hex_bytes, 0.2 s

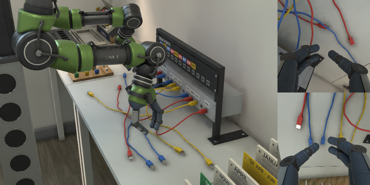R 17 621 1031, 20 98 2, 78 -17 61, 18, tips 0 -18 146, 12 17 147, -12 17 147. L -45 600 1487, 21 98 2, -79 16 60, 18, tips 0 18 145, 12 -17 146, -12 -17 146. Base. Camera 1527, -1 43 90, 100 3 0

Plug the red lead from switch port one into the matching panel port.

88873D81B82480799DDB880080080080080080080080080088C8CB7FF7CD7B966ADA7800800800800800800800800800800800800
